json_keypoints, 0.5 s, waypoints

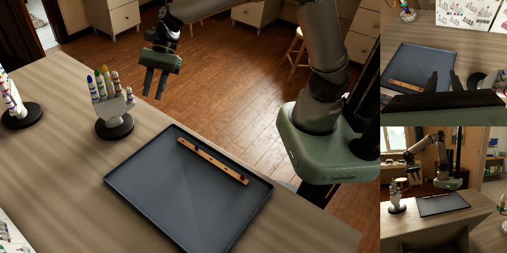R 584 29 224, 30 60 -74, 89 -45 0, 30. Base. Camera 531 684 743, -6 -70 -71, -100 8 1
{"arm": {"points": [547.9, -42.2, 313.5, 562.0, 40.8, 224.4, 606.8, 18.2, 224.5]}, "base": [0.0, 0.0, 0.000]}

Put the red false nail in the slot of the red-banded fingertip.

{"arm": {"points": [477.9, 26.7, 244.1, 445.1, 106.3, 156.8, 495.1, 111.0, 156.7]}, "base": [-0.1, 0.1, 0.000]}
